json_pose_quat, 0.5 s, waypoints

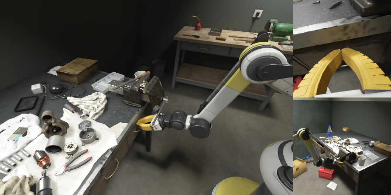R 422 662 740, 46 73 -51, 84 -54 0, 0. Camera -146 696 1390, 77 -11 -62, -15 -99 0
{"arm": {"position": [0.422, 0.662, 0.740], "rotation": [0.239, -0.760, -0.418, -0.435], "gripper": 0.000}}

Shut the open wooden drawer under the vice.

{"arm": {"position": [0.379, 0.593, 0.741], "rotation": [0.189, -0.806, -0.443, -0.345], "gripper": 0.072}}
